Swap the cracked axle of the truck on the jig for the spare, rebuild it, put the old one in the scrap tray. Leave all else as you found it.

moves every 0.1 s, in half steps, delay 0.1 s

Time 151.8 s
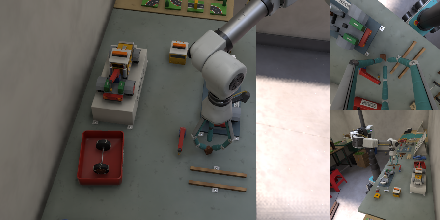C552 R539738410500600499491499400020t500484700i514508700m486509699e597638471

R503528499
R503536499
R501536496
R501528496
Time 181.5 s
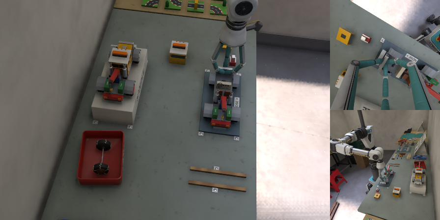C552 R556737480500600505484505401006t500487699i506505698m495505698e640638488

Rt500502499i499499499m501498499
Rt500499500i501500500m499500500
Rt500499500i501501500m499501500
Rt500499500i502501500m498501500
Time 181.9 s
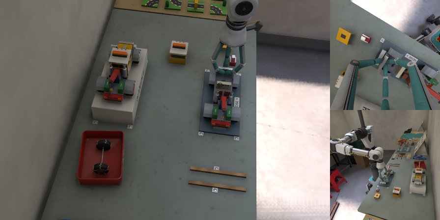C552 R556737480500600505484505401008t500485699i506505698m494505699e640638488

Rt500498500i502501500m498501500
Rt500495500i506503500m493503500
Rt500494500i508504501m491504501
Rt500497500i507503501m492503501
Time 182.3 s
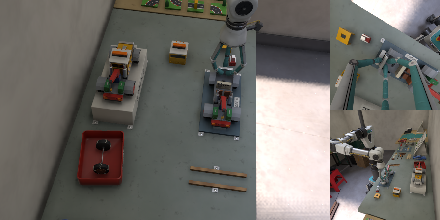C552 R556736480500600505484505401018t500481700i511508698m489508699e640638488

Ri505501501
R501496498m498501500
R501488498
R501478498m499500500
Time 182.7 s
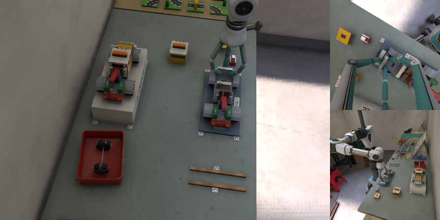C552 R556736480500600505484505401027t500479700i517510699m483510699e640638488

R500466500497498501500
R501462503494498500500
R502468505491498501500
R504478506491498501500
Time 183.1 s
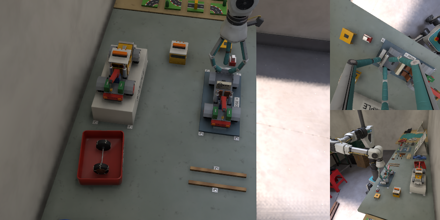C552 R556732480500600504485504401028t500479700i517510699m483510699e641637488

hold
hold
R501498498
hold
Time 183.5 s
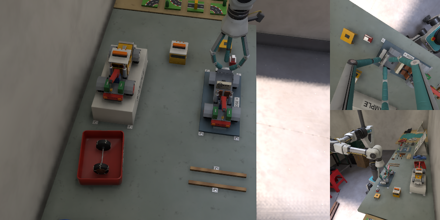C552 R556730481500600500486500401028t500479700i517510699m483510699e643637488

Rt500503500i498499500m502499500
Rt500505500i497498500m504498500
Rt500505500i497498500
Rt500505500i497498500m504497500
Rt500505500i497498500m504497500
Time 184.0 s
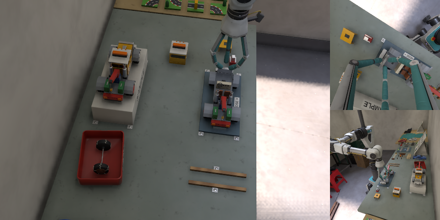C552 R556731481500600500486500401020t500484700i514508699m486508699e643637488

Rt500505500i497498500m504498500
Rt500505500i497498500m504498500
Rt500505500i497498500m504498500
Rt500505500i497498500m504498500
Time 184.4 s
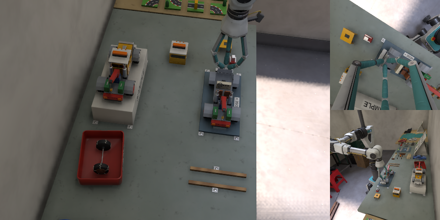C552 R556731481500600500486500401009t500490700i511506699m491505699e643637488

Rt500505500i497498500m504498500
Rt500504500i497499501m504497500
Ri496498501m504497500
Ri496498500
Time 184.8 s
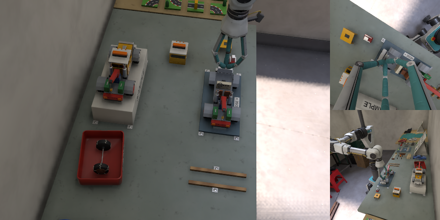C552 R556731481500600500486500401001t500495700i508504699m494504700e643637488

R501502496t500504498i497498498m504497498
R501506496t500507498i493496497m508495497
R501514496
R501516498t500506498m507495497
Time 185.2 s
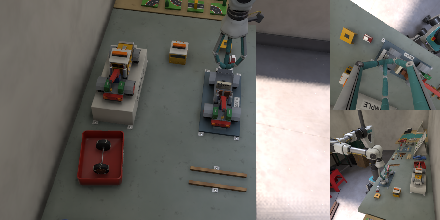C552 R556731481500600500486500401000t500496700i506504700m495504700e643637488

R501520498
R503524499t500508497i491495497m509493496
R503530499t500513495i485491493m515490493
R503534499t500516493i481490491m519488491
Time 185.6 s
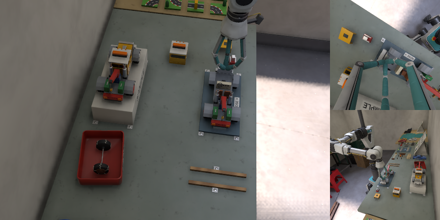C552 R556732481499600500486500401000t500496700i506503700m496504700e642638488

R503528499
R503518499i482490492
R504508500
R504502500
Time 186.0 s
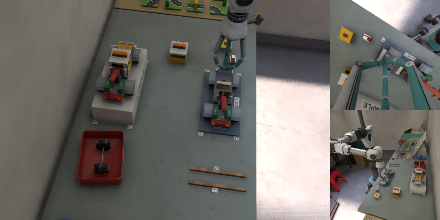C552 R556733481499600501486501401000t500496699i505502699m497503699e642638488

R506500502
R505500504
R505500504
hold
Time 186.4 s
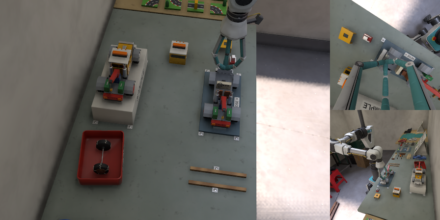C552 R556733481499600500486500401000t500497699i505503699m497504699e642638488

Rt500515495
hold
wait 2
R504492501t500514494i483490492m517488492
R508484507t500507496i489494495m510492495
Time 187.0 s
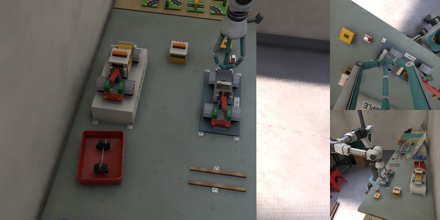C552 R556733482499600500486500401000t500497699i505503699m497504699e643638488

R519482533500498500500t500494498i502501498m497500498
R532484560t500485500i510506500m488505500
R545494587500496500500t500486501i510507501m488507501
R552504601m491505501e542502502
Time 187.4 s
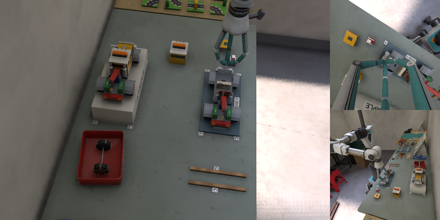C552 R558731486500600500486500401006t500490698i508505698m493505698e645638488

R549518593
R538528576i501500500
R524532547502498501500t500501500m500499500
R516530526
